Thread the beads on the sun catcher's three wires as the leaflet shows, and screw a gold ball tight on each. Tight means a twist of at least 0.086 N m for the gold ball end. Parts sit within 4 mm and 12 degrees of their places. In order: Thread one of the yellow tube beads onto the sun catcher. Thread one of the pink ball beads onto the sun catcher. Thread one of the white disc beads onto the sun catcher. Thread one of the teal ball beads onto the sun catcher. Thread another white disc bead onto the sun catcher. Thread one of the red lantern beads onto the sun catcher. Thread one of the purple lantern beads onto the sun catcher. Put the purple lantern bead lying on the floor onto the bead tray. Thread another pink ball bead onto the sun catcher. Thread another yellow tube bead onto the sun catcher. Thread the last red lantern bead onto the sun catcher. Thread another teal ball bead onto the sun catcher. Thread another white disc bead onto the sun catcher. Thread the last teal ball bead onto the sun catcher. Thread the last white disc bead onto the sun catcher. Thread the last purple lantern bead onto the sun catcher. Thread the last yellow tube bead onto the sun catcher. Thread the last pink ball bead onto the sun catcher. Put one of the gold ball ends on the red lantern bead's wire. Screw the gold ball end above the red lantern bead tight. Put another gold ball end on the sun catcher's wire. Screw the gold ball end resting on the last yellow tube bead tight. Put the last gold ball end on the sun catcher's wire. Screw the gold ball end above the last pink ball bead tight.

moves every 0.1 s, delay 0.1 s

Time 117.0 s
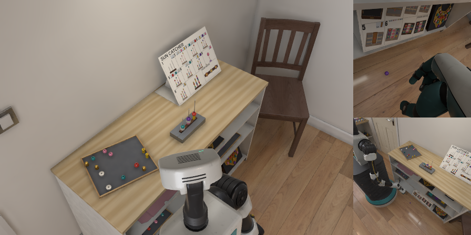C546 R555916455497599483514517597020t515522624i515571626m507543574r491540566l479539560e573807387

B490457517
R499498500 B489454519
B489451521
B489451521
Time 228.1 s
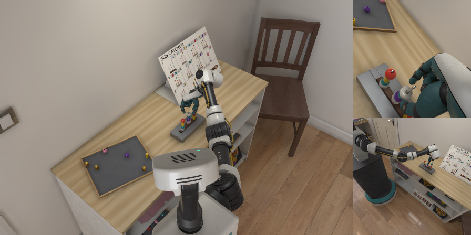C546 R518783535498599486402500519019t515523624i515571626m507544570r490541562l478540556e545744461

R485477487500503500500t500499500m500500502
R473484480500505500500m500500502r500500502l500500502
R464495473500506500500r500500502
R457504469500507501500
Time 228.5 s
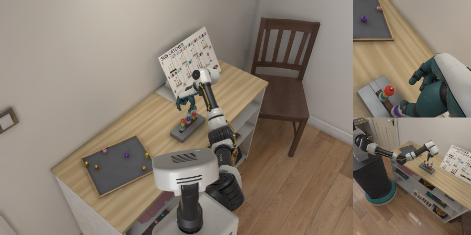C546 R511776531497599487403501524019t515523624i515570626m507544574r490541564l478540558e548748459

R454508468500507501500l501500501
R454508469500507501500r500499501l501499501
R455508470500507501500
R455509470500508500500
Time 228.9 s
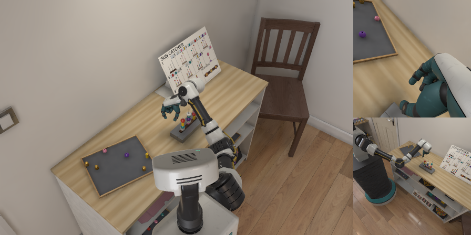C546 R492779519496599487406500533019t515523624i515570626m507544574r490540566l479539559e550761453

R456509470500508500500
R455510470500508500500
R456511470500507500500
R455512470500507500500
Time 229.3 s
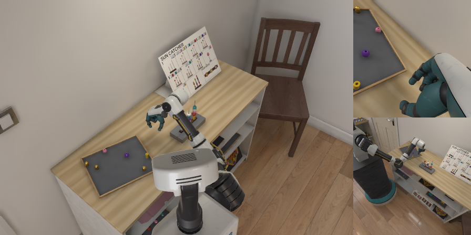C546 R474784508494599488410500544019t515523624i515570626m507544574r490540566l479539560e540772447

R456512471500507500500
R457514471500507500500
R457516471500507500500
R460518473500507500500
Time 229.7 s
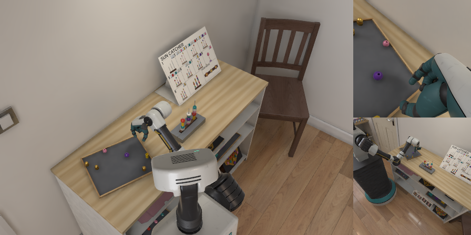C546 R456790497493599488415500552019t515523624i515570626m507544574r490540566l479539560e522781436

R466519477501505500500
R475521482501504500500
R484520488
R492515494500502500500
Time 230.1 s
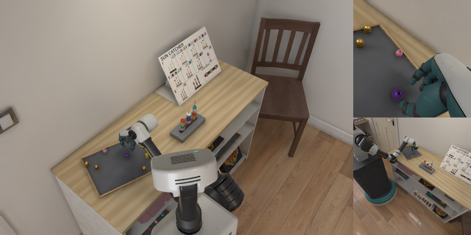C546 R443798489492599489419500558019t515523624i515570626m507544574r490540566l479539560e509785424

R497507497
hold
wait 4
R500498501
hold
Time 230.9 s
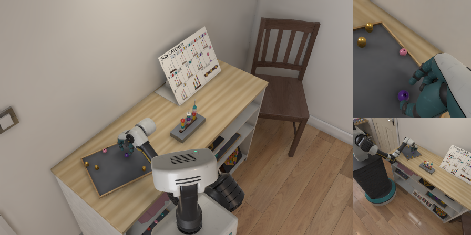C546 R442802488492599489419500559019t515523624i515570626m507544574r490540566l479539560e507787421

hold
hold
R501505499
R501512499
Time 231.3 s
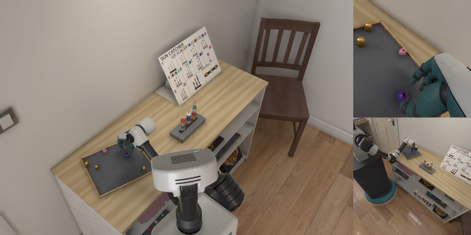C546 R442802489492599489419500559019t515523624i515570626m507544574r490540566l479539560e507786421

R501517499
R500515499t500505500i500493500
R500511498
R500504498t500505500i500493500
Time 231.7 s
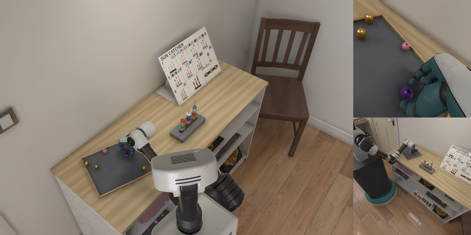C546 R442809489492599489419500559016t515525624i515567626m507544574r490540566l479539560e509788420

Rt500505500i501493500
Rt499502500
R500499499t500504499i501494498m500500499r500500499
R500499499t500509497i501491496m500500497r500500497l500500498
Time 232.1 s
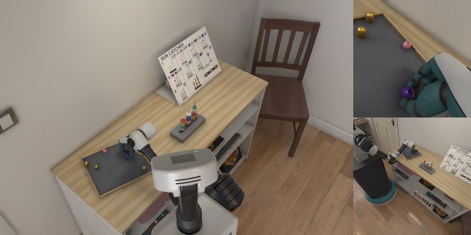C546 R442809489492599489419500559011t515527625i516562627m507544574r490540566l479539560e509788420

Rt501510497l501500497
R503495500t501511497i501490497m500500497r500500497
R507488504t501510498m500500497r500500497l501501497
R516480510m500500497r500500497
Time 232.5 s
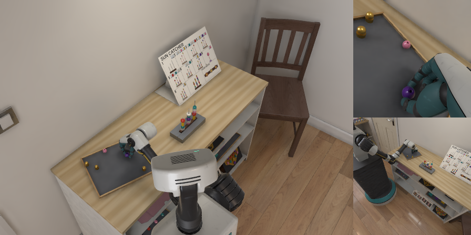C546 R443809489492599489419500559010t515528624i515562625m507544571r490540563l479539557e509788420

R526475517m500500497r500500497l500500498
R535473522m500500497r500500497l500500498
R540472526
R543472529m500500497r500501497l500501498
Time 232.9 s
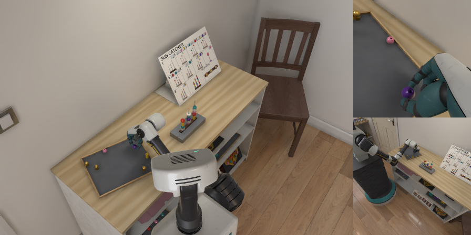C546 R454800497492599489419500559010t515528624i515561626m507544567r491540559l479540554e517786428

R545474529
R545474529m500500497l500501498
R545475529r499501499
R545475530
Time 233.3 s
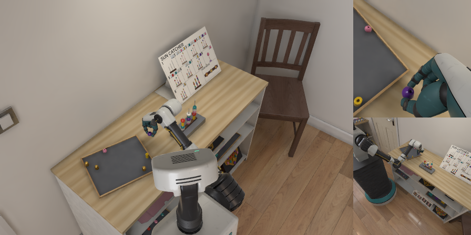C546 R472790508492599489419500559010t515528624i515561626m507544564r491541557l479541552e534779440

R545475530m500501499r499501499l500501499
R545475530
R544476529
R545476529r500502500
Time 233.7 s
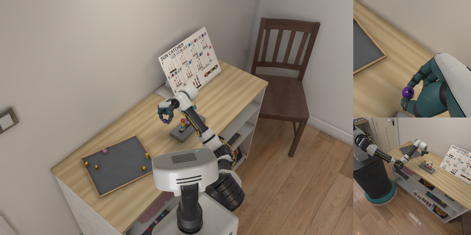C546 R491781521492599489419500559010t515528624i515561626m507545563r490542556l478542551e549768449

R545475529
R545476529
R545477529
R542478527
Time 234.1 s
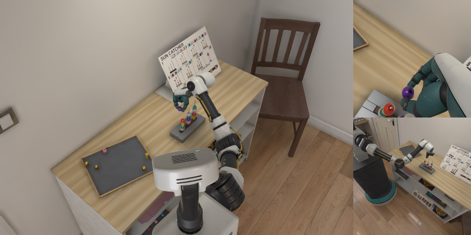C546 R509772533491599489419500559011t515528624i515561626m507545563r490543556l478542551e556756455

R537480524
R530485519
R524489514
R515493507
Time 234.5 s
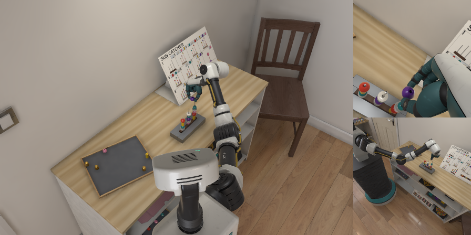C546 R523765543491599488419500559011t515528624i515561626m507545563r490543556l478542551e553744460

R506495502
hold
hold
R500498497
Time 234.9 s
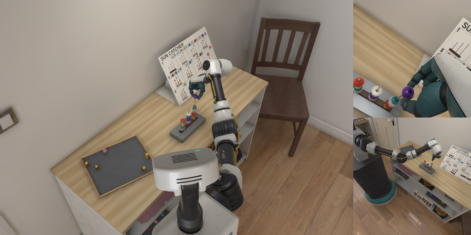C546 R526764544492599489419500559011t515528624i515561626m507545563r490543556l478542551e551740461

hold
R500500497
R499502497
R499503497
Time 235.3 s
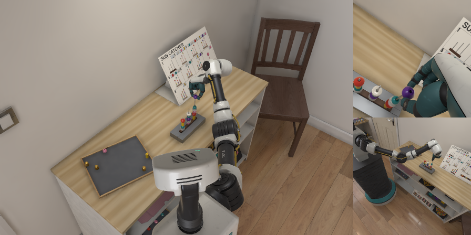C546 R526765544492599489419500559011t515528624i515561626m507545563r490543556l478542551e551740461

R499503497
R500503497
R500503497
hold
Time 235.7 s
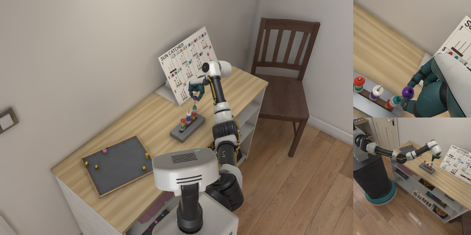C546 R526767544492599489419500559011t515528624i515561626m507545563r490543556l478542551e552742461

hold
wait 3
R500498496
hold
hold
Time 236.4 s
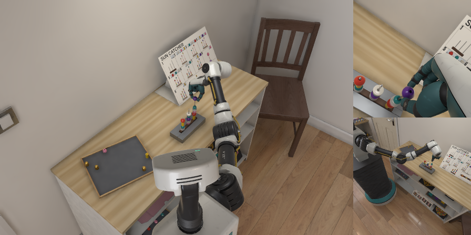C546 R526767544492599489419500559011t515528624i515561626m507545563r490543556l478542551e552742460

hold
R500507498
R500516499
R501522499
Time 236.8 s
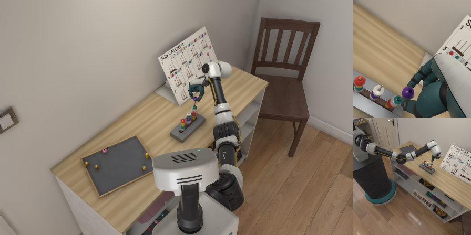C546 R526768544492599489419500559011t515528624i515561626m507545563r490543556l478542551e553743460

R501520499t501508498i501493498
R501513498t500503500i500498500
R500504497t500499500i500501500
R500499497t500497500i500503500
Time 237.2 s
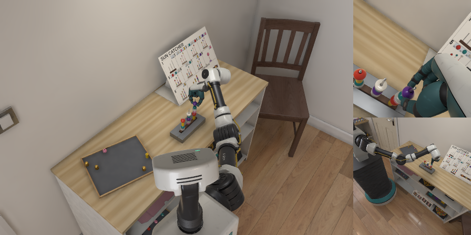C546 R526776544492599489419500559011t516528624i515562626m507545563r490543556l478542551e553746459

Rt500495500i500505500
Rt500494499i500508499m500498503r500498503l500498504
Rt500498500i500506500m500499503r500499503l500499503
Ri500503500m499499509r500498506l501498506
